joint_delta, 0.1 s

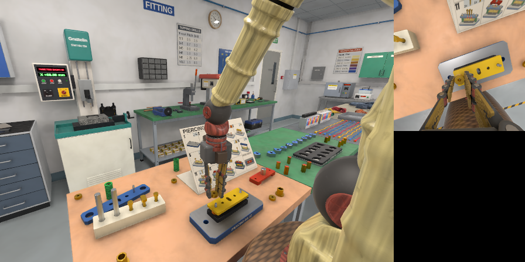R joints -5 -12 38 122 -1 33 -165, 378 30 123, 1 -1 -100, -15 -99 1, 26. Torso joints 240. Base. Camera -44 337 496, 83 -47 -29, -49 -87 1

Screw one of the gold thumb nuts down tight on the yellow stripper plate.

R502497505510498494496474 B500500500
